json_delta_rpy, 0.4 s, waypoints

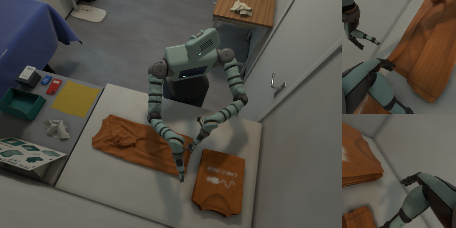R 738 -243 132, 20 -3 -98, 97 -13 20, 81, tips 13 -19 98, 17 95 102, 3 98 100. L 581 -97 72, 1 0 -100, -62 78 0, 81, tips 12 22 96, 18 -101 97, 3 -102 98. Base. Camera 896 -350 1315, -40 11 -91, 24 97 1

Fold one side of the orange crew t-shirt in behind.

{"right": {"position": {"x": -10.7, "y": 2.9, "z": -38.9}, "rotation": {"roll": 0.7, "pitch": 4.5, "yaw": -0.8}, "index": {"index_x": 0.1, "index_y": 2.9, "index_z": -2.7}, "middle": {"middle_x": 0.0, "middle_y": -0.4, "middle_z": 0.0}}, "left": {"position": {"x": -0.2, "y": 0.0, "z": 0.2}, "thumb": {"thumb_x": 0.5, "thumb_y": 0.0, "thumb_z": -0.1}, "index": {"index_x": -0.1, "index_y": 0.0, "index_z": 0.0}, "middle": {"middle_x": 0.1, "middle_y": 0.0, "middle_z": -0.1}}, "base": {"forward": 0.1, "left": 0.0, "turn_left": 0.0}}
